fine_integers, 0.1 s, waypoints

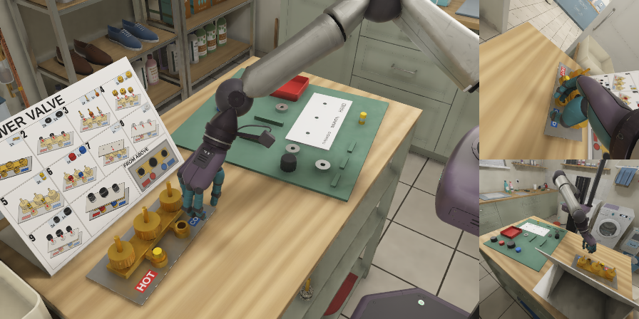R 535 376 933, 1 0 -100, 3 100 0, 29, tips 15 25 124, 24 68 125, 6 69 125, -10 41 65, -21 39 59. Base. Camera 117 830 1577, 45 -62 -64, -81 -59 0
53540,37562,93312,459,31313,40,2908,1529,2481,12441,2383,6844,12522,606,6933,12497,-1010,4052,6523,-2121,3883,5874,0,0,0

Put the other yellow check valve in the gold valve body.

50981,25795,93312,-27,31416,44,2972,1543,2409,12439,2385,6834,12524,675,6961,12497,-1011,4055,6630,-2078,3881,5900,0,-51,0
